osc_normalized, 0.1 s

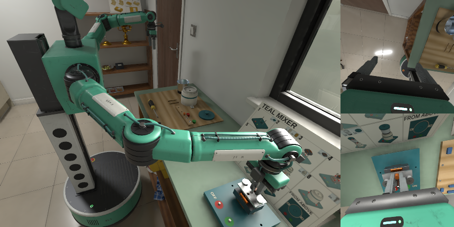R 586 -739 115, 0 1 -100, 1 -100 -1, 12. L 553 457 313, 0 0 -100, 0 -100 0, 110. Base. Camera 183 -943 647, 30 77 -57, 94 -35 3

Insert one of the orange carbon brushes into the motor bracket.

[-0.001, 0.001, 0.002, 0.000, 0.000, 0.000, 0.50, 0.000, 0.000, 0.000, 0.000, 0.000, 0.000, -1.00, 0.000, 0.000, 0.000]
